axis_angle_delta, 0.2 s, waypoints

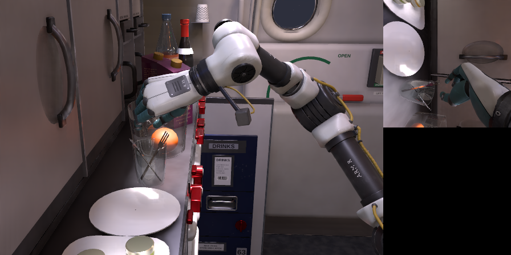R 359 -597 145, -4 -72 -69, 99 -14 9, 14, tips 15 26 124, 15 67 125, 6 43 75, -10 40 66, -21 39 60. Camera 783 -5 391, -64 -70 -33, -74 67 0

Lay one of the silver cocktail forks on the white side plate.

position: 2.2 -1.5 -1.8; rotation: -0.96 0.29 0.00 2.2; thumb: 0.0 0.1 0.0; index: 0.0 0.0 0.0; middle: 0.0 0.0 0.0
